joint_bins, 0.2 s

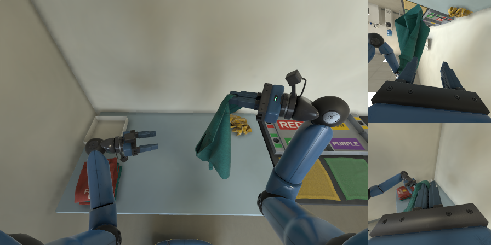R joints 23 24 135 84 -98 143, 480 -144 633, 42 89 -17, 89 -37 26, 7. L joints 19 6 100 83 -96 -74, 508 127 371, 25 -96 -14, 97 26 0, 57. Torso joints 822. Base. Head 0 50. Camera 107 0 963, 64 0 -77, 0 -100 0

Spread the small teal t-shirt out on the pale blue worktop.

128 128 128 128 128 128 14 128 128 128 128 128 128 154 128 128 128 128 128 128
